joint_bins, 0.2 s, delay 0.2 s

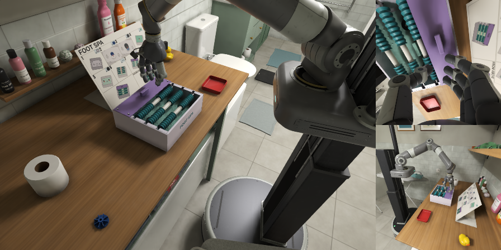R joints -28 60 -56 97 41 67 -33, 633 -110 170, 1 -1 -100, 81 -58 1, 25, tips 0 -26 176, 30 23 178, 0 23 178, -30 23 178. Torso joints 921. Base. Camera 307 702 731, 14 -71 -69, -97 -25 6

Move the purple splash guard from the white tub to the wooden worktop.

128 128 128 128 128 128 128 44 128 128 128 128 128 128 128 128 128 128 128 128 128 134 128 131
